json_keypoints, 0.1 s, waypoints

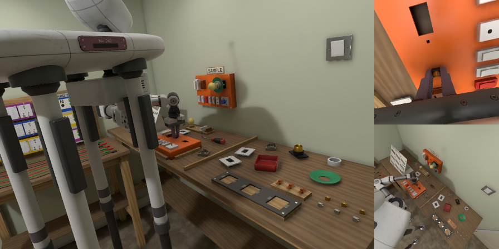R 617 110 60, 7 14 -99, -92 38 -1, 17. Base. Camera -395 -673 465, 80 54 -26, 53 -84 -13
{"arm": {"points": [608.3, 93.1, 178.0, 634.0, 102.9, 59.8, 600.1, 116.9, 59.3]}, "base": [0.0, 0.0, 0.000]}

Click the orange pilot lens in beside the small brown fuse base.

{"arm": {"points": [610.7, 94.0, 163.8, 626.3, 106.0, 45.0, 607.7, 113.3, 45.0]}, "base": [0.0, 0.1, 0.000]}
